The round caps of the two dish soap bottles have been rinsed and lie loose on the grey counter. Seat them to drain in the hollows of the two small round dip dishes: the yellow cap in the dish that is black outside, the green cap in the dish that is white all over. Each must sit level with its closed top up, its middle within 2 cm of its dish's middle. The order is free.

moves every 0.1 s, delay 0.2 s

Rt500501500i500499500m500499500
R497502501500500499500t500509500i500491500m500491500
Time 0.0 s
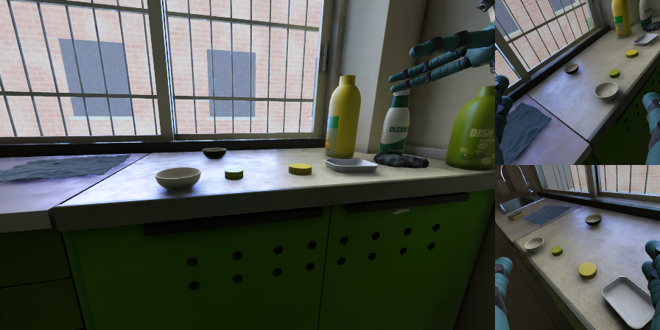C513 R574479347413525542546515588126t500425646i512574647m488574647e620520273 L425473286545518587578540452126t500575645i512426647m488426647e383520188

R493505503500501498500t500512500i500488500m500488500
R486511506499503496500t500511500i500489500m500489500
R479517510498504493500t500508499i500490499m500490499
R473521512497506490500t500507500i500489500m500489500
R468524514496508488500t500506500
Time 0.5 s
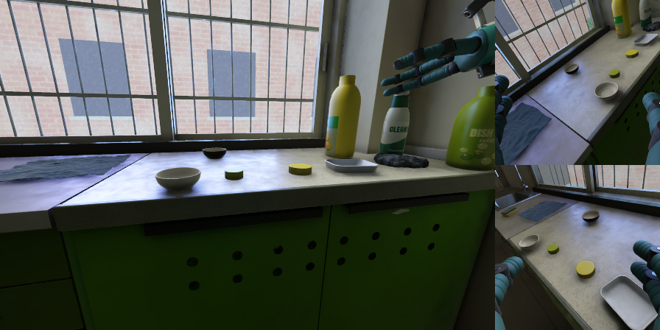C513 R570483349415530544549514586107t500437646i512561647m488561647e619520273 L425473286545518587578540452126t500575645i512426647m488426647e383520188

R467525513496508486500t500506500i500495500m500495500
R467525512496508485500t500501500i500500499m500500499
R468525511496509485500t500505501i500492500m500492500
R469526511496509486500t500500499i500499500m500499500
R469528510497508486500t500503500i500497500m500497500
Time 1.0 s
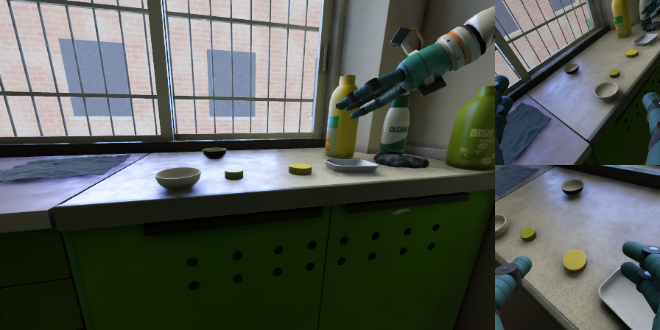C513 R553496357432552552563505577090t500445646i512552646m488552646e622515277 L425473286545518587578540452126t500575645i512426647m488426647e383520188

R468531511497508486500t500502499i500502500m500502500
R472532510497508487500i500502500m500502500
R478530509497507490500
R485525507498504493500
R492517505499502497500
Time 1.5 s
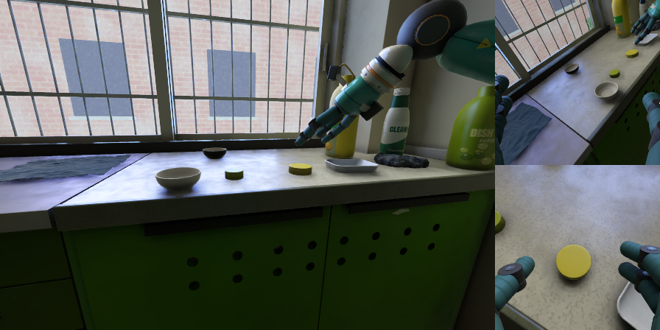C513 R537513362456570556574492567084t500448645i512550647m488550647e622503292 L425473286545518587578540452126t500575645i512426647m488426647e383520188

R496510502
R499504500500500500500
hold
R500500500
Rt500501500i500499500m500499500
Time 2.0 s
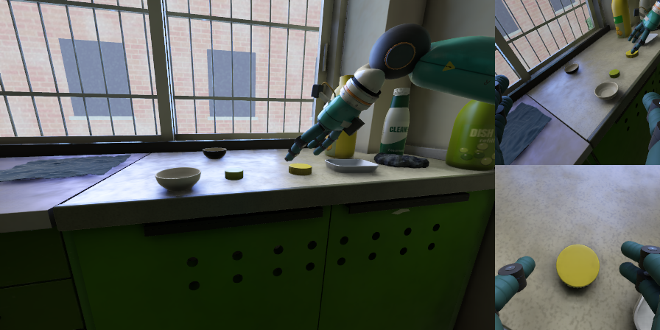C513 R534520364461573557576490565085t500449645i512550647m488550647e620500298 L425473286545518587578540452126t500575645i512426647m488426647e383520188

R499505502t500509500i500491500m500491500
R498512506t500512500i500488500m500488500e497507501
R497516507i500488500m500488500e496509501
R497516505t500506500i500488500m500488500
R499512502t500505500i500489500m500489500
R500507501t500509500i500495500m500495500
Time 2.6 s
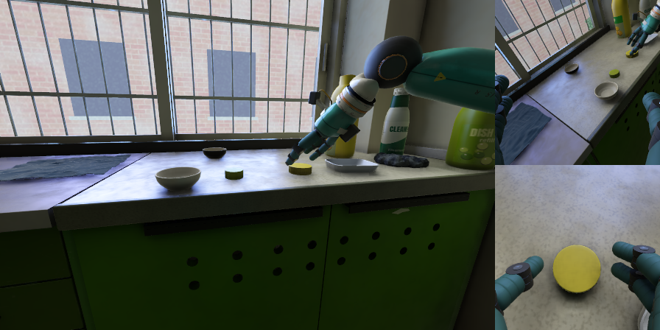C513 R533524366461573557575490565064t500459645i512540647m488540647e619502298 L425473286545518587578540452126t500575645i512426647m488426647e383520188

Rt500505500i500496500m500496500
Rt500499500i500499500m500499500
Rt500503499i500495499m500493499
Rt500509498i500492498m500490498
Rt500514498i500490498m500489498
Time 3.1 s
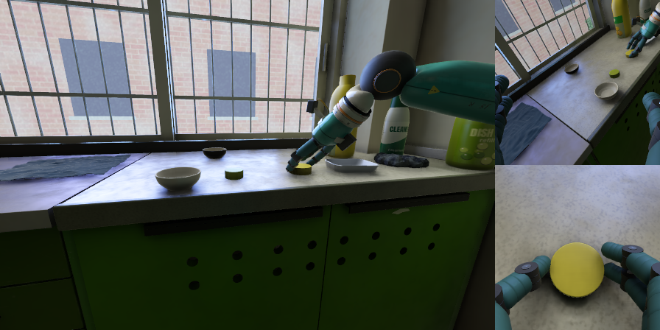C513 R533528367461573557575490565050t500465646i512531647m488533647e618504297 L425473286545518587578540452126t500575645i512426647m488426647e383520188

R499496500
R498490501t500513498i500494499m500486497
R493481506t500511498
R486472511t500508498i500499500m500487497
R475471519t500505499i500502501m500489498
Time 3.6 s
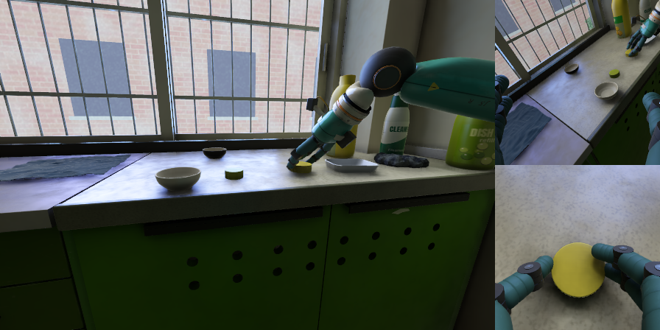C513 R532526367461573557575490565042t500468645i512521645m488533647e618503298 L425473286545518587578540452126t500575645i512426647m488426647e383520188

R466474526t500503499i500504501m500490498
R461480531500499500500t500503500i500505501m500491499e467480541
R459487532t500503500m500492499e460493538
R458493532t500505499i500501500m500490498e456505534
R456496533t500508499i500499500m500489498e451511531
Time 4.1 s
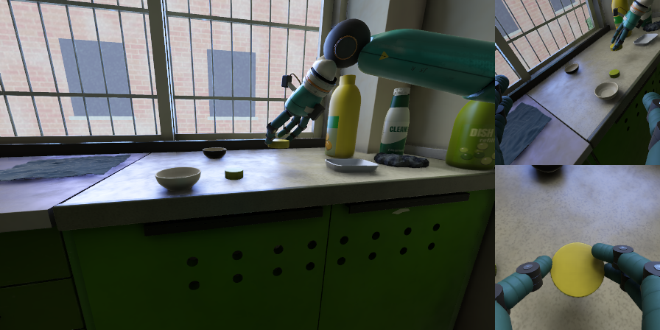C513 R518512378461573556575490565044t500467645i512522645m488532647e606491317 L425473286545518587578540452126t500575645i512426647m488426647e383519188

R455499534i500498500e448512527
R454500533501499500500t500509499i500498500m500489498e447510523
R454503532t500508498m500490498
R454506533t500507499
R457509531500499501500t500505499i500501500m500491499
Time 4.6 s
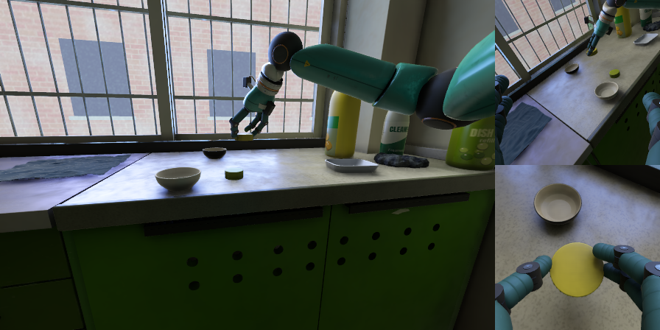C513 R494510397461573556575490566044t500466646i512522646m488532647e580495333 L425473286545518587578540452126t500575645i512426647m488426647e383520188

R463513527t500504499i500502500m500492499
R472515520501499500500t500503499i500503500
R483514511
R492511505t500506499i500500501m500490498
R498505502t500509499i500497500m500489498
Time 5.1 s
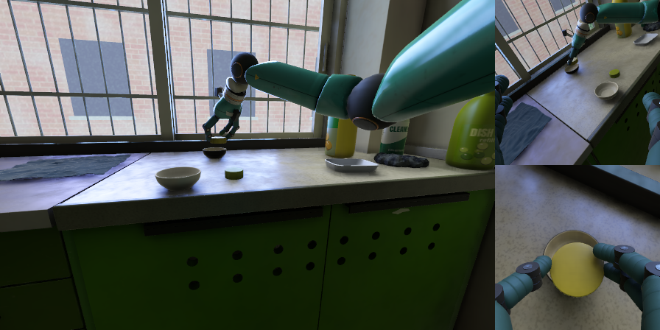C513 R474514412460573555574490567045t500466645i512523646m488532647e555495339 L425473286545518587578540452126t500575645i512426647m488426647e383519188

Rt500511498i500496499m500488497
R500501500
Rt500508499i500499500m500490498
R499502501t500505499i500502500m500491498
R498505503i500503501m500492499
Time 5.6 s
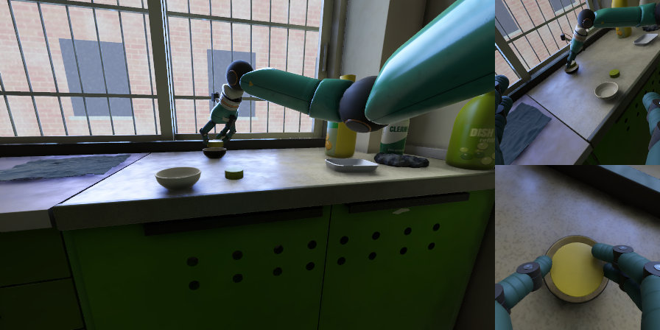C513 R472517413460573556574490567043t500467645i512521645m488532647e553496339 L425473286545518587578540452126t500575645i512426647m488426647e383519188

R498507504t500504500
R498507504
R499506503t500505499m500490498
R500505501t500506499
Rm500492499
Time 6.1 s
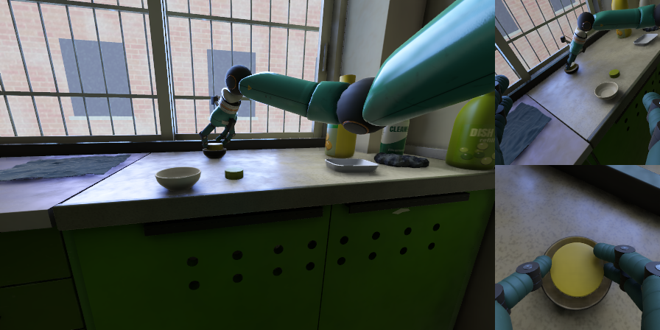C513 R471520415460573556574490567045t500466646i512524646m488532647e552497338 L425473286545518587578540452126t500575645i512426647m488426647e383519188

hold
hold
Rt500503499m500496499
R500499500t500499500m500499500
R500498501t500498500i500502500m500501500
R501498501t500497500i500503500m500502500
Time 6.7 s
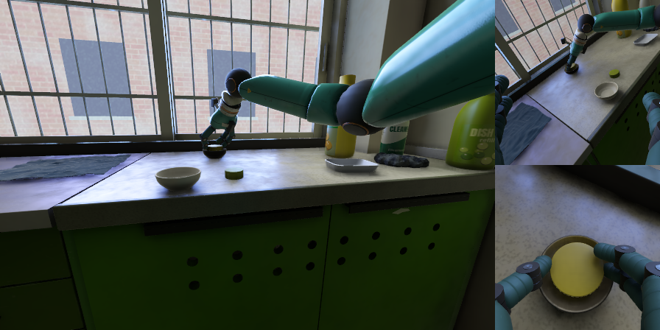C513 R471521415460573556574490567045t500466646i512524646m488532647e552497338 L425473286545518587578540452126t500575645i512426647m488426647e383519188

Rt500496500i500505500m500504500
Rt500496500m500504500
Rt500499500i500509500m500502499
Rt500501500
R500498500t500499500i500510501m500503500
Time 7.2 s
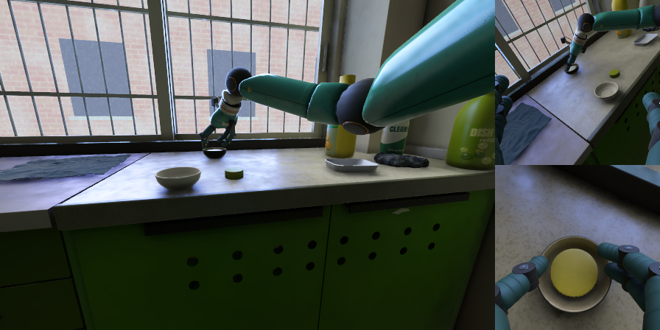C513 R471521415460573556574490567053t500461646i512528646m488536647e552497338 L425473286545518587578540452126t500575645i512426647m488426647e383519188

R501493498t500495500i500510501m500506500
R502487494m500506500
R506480485500499500500
R511477474500497500500e520498499
R516481462499494499500
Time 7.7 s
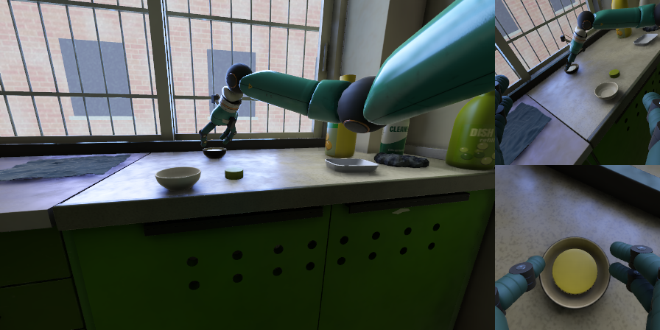C513 R471518414460573556574490567066t500458646i512541647m488541647e553496339 L425473286545518587578540452126t500575645i512426647m488426647e383519188

R519487454499492499500
R520493450499491499500
R520498449499490499500
R521502448499490499500e539501487
R521504448499490499500e538501485
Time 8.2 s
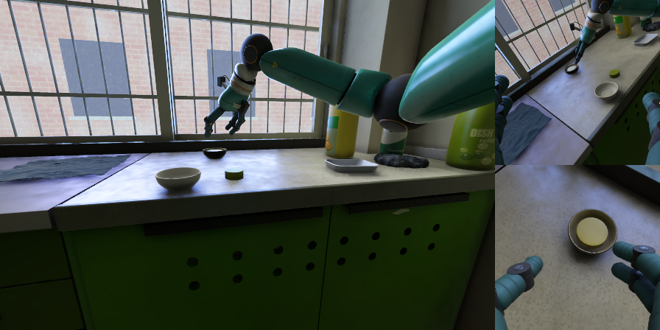C513 R480509393455573551566489574069t500457646i512542647m488542647e570495336 L425473286545518587578540452126t500575645i512426647m488426647e383520188

R521507448499490498500e536498484
R519510450499490498500
R515515456499492499500
R511519464499494500500
R506519478499496500500
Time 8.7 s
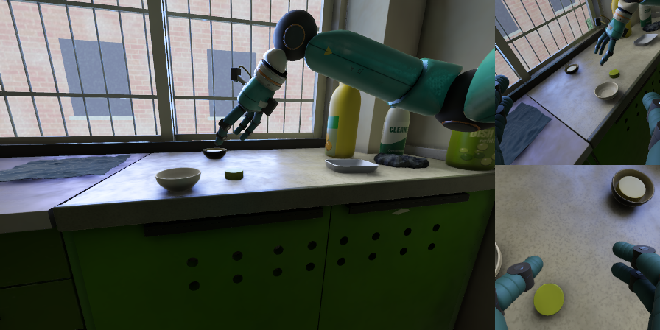C513 R491512365448575542551488585069t500457646i512542647m488542647e590495328 L425474286545518587578540451126t500575645i512426647m488426647e383520188

R502516490
R499509497
hold
hold
hold
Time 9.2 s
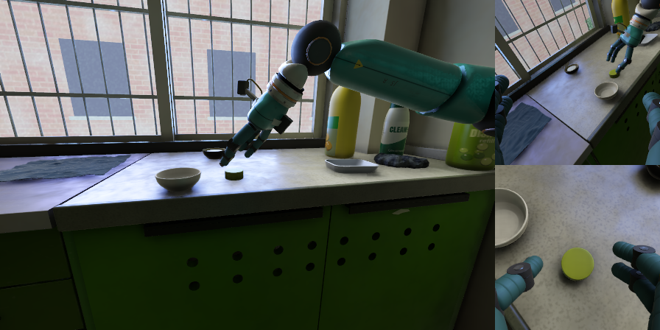C513 R494520354446575538546488588069t500457646i512542647m488542647e597497323 L425474286545518587578540452126t500575645i512426647m488426647e383520188

R498508503t500504500i500496500m500496500
R495515506t500512500i500488500m500488500
R495517505t500512500m500488500
R496515503t500512500i500488500m500488500
R498510501t500505500i500496500m500496500
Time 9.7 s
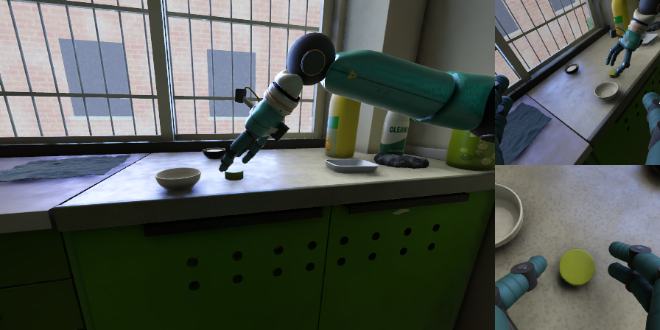C513 R492524356446575538546488588056t500463646i512536647m488536647e596499323 L425474286545518587578540452126t500575645i512426647m488426647e383520188

R499505501t500505499i500495499m500496499
Rt500504500i500496500m500497500
Rt500505500i500494500m500495500
Rt500500501m500499500
Rt500504499i500497499m500496499
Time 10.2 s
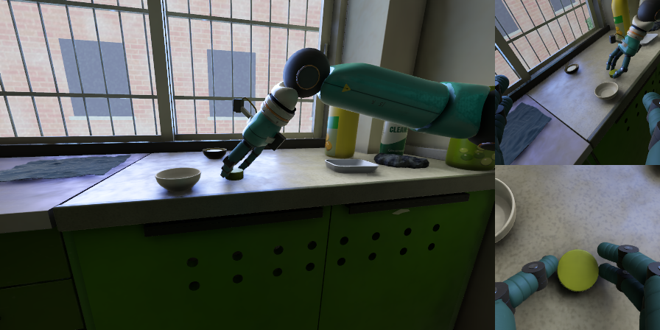C513 R492528356446575538546488588038t500473646i512527647m488528647e595502323 L425474286545518587578540452126t500575645i512426647m488426647e383520188

R501499500t500509497i500495498m500493498
R500494499t500513495i500493497m500490497
R499487499
R496477498500498500500t500512497i500494499m500486497
R491468495500495500500t500510498i500497500
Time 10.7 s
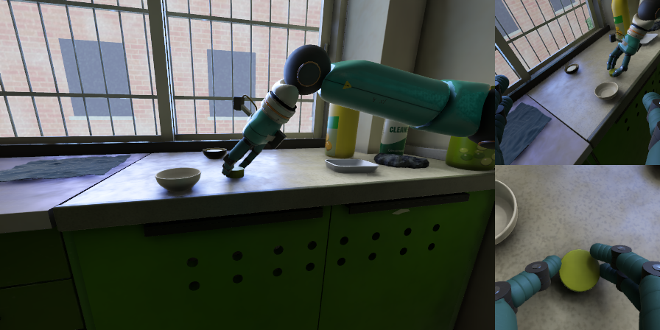C513 R492526356446575538546488588030t500476645i512519645m488528647e595501323 L425474286545518587578540452126t500575645i512426647m488426647e383520188

R483467489500493500500
R474472482500491500500m500485497
R465483476500490500500t500507498i500501500m500488497
R461495474500490500500t500505499i500502501m500489498
R465507476500491500500t500504499i500504501m500490498
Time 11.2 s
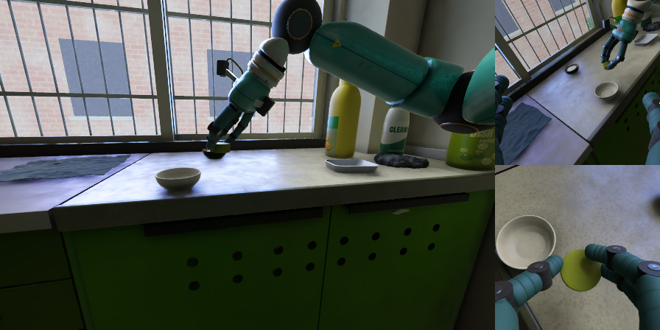C513 R482511350442575532535488593028t500477645i512515644m488529647e587496329 L425474286545518587578540452126t500575645i512426647m488426647e383520188

R473515481500493500500t500503499m500491498
R484517489500496500500t500503499i500503501m500492498
R493514495t500503499
R498508498t500505499m500490498
Rt500506499i500499500m500489498
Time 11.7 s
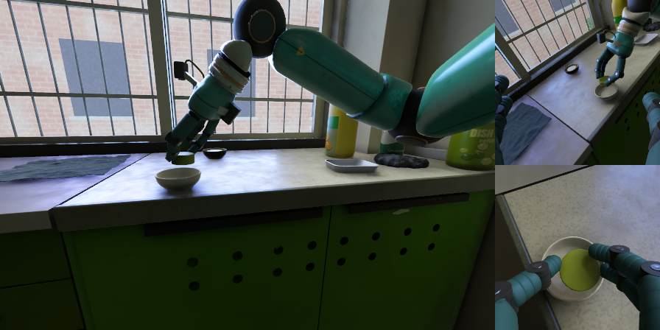C513 R468516340439575524523488597031t500476645i512519645m488529647e572501334 L425474286545518587578540452126t500575645i512426647m488426647e383520188

Rt500507498
Ri500498499
R500501500t500506498i500500499m500492498
R498505500t500505499i500501500
R496510500
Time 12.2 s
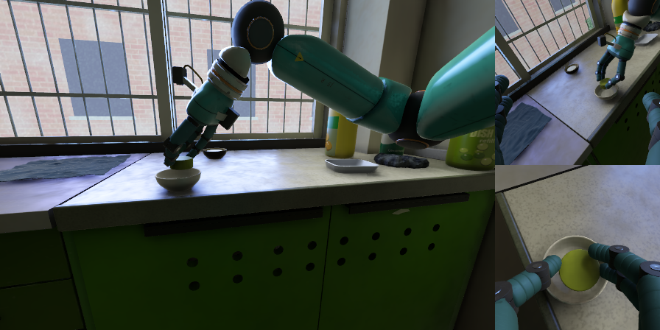C513 R468518339439575524523488597030t500476645i512518645m488528647e572503333 L425474286545518587578540452126t500575645i512426647m488426647e383520188

R495512500t500506499i500500501m500490498
R496512500e498510497
R498509500t500506498i500499500e500509497
R500506500t500505498i500500499m500492498
Rt500504499i500502500m500493499
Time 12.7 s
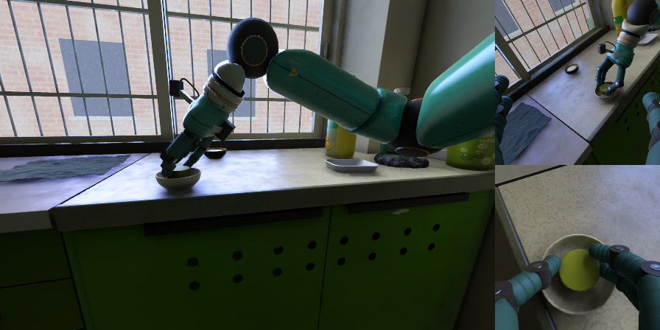C513 R466523339439575524523488597031t500475646i512519646m488528647e571506332 L425474286545518587578540452126t500575645i512426647m488426647e383520188

Rt500503499
R500500500t500505499i500501500m500491498
Rt500507499i500499500m500490498
Rt500505499m500492499
Rt500502500i500499500m500498500
R500499501t500499500i500502500m500501500
R500498501t500497499i500503500m500502499
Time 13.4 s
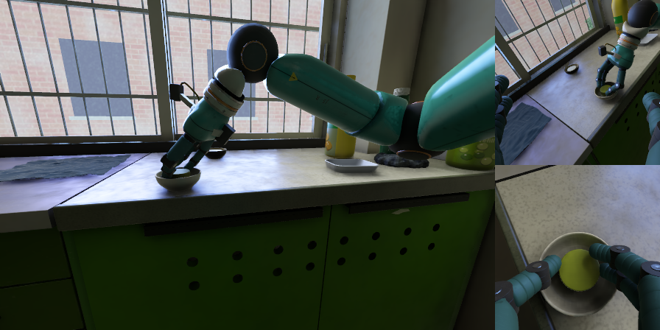C513 R466524339439575524523488597031t500475646i512519645m488528647e571507332 L425473286545518587578540452126t500575645i512426647m488426647e383520188

R500497501t500496499i500505500m500503499
R500494501t500496500i500505500m500504500
R500492501t500496500i500506500m500502500
R500494500t500498500i500505501m500499500
Ri500504501
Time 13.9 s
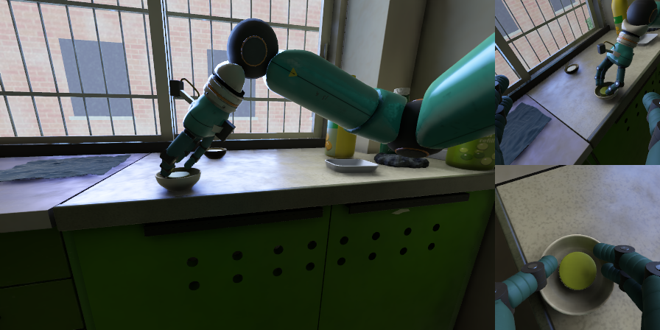C513 R466522340439575524523488597040t500471645i512524646m488532647e571506332 L425473286545518587578540452126t500575645i512426647m488426647e383520188

Ri500503501m500498500
Rm500498500
R500499500t500496500i500505500m500503500
R500495500t500487500i500513500m500512500
R501490500t500480500i500521500m500520500
R504481499t500480500i500520500m500519500
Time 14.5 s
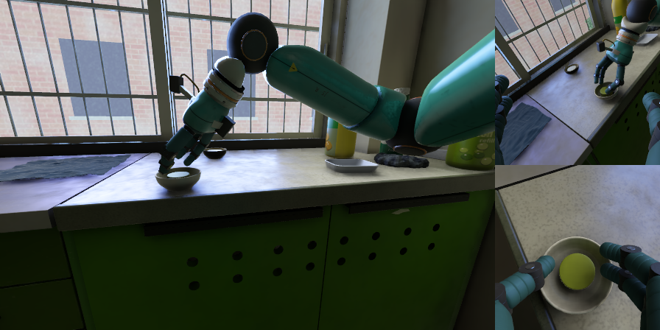C513 R466521340439575524523488597047t500468645i512531647m488532647e570505333 L425473286545518587578540452126t500575645i512426647m488426647e383520188

R507473498t500487500
R512466495
R517464493
R519468493
R518474493
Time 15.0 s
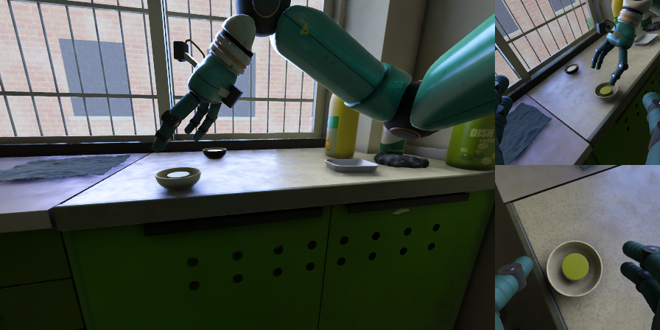C513 R470507338439575524523488596089t500446646i512552647m488552647e571499335 L425473286545518587578540452126t500575645i512426647m488426647e383520188

R513482495
R508489497
R504495498
hold
R500500500
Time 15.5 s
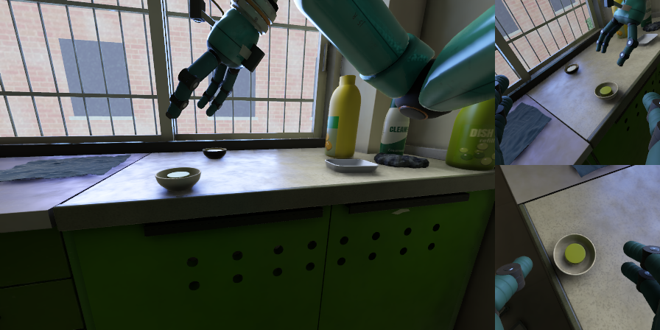C513 R477496335439575524523488597089t500446646i512553647m488552647e576490336 L425473286545518587578540452126t500575645i512426647m488426647e383520188

hold
hold
hold
hold
hold
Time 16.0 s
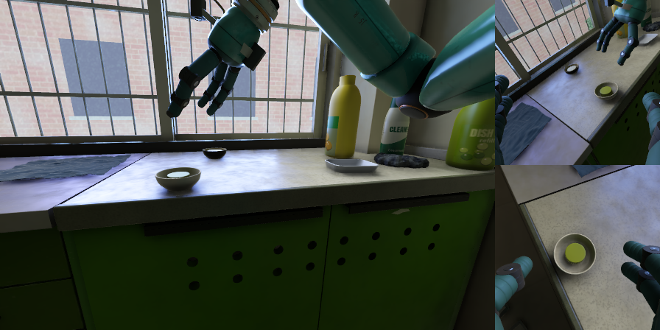C513 R477496335439575524523488597089t500446646i512553647m488552647e576490336 L425473286545518587578540452126t500575645i512426647m488426647e383520188

hold
hold
hold
hold
hold
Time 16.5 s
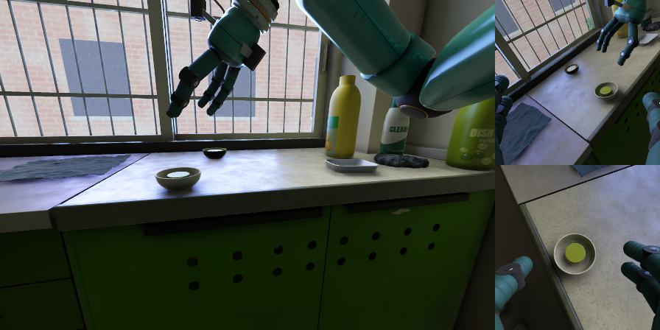C513 R477496335439575524523488597089t500446646i512553647m488552647e576490336 L425473286545518587578540452126t500575645i512426647m488426647e383520188

done
